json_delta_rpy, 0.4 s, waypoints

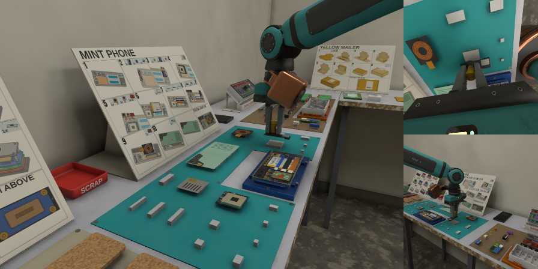R 568 -322 51, 0 0 -100, -100 1 0, 18. Camera 406 419 275, 44 -84 -31, -89 -46 0

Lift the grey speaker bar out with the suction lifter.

{"arm": {"position": {"x": 3.7, "y": -7.0, "z": -22.6}, "rotation": {"roll": -0.3, "pitch": -0.1, "yaw": 0.0}, "grip": 0.08}}
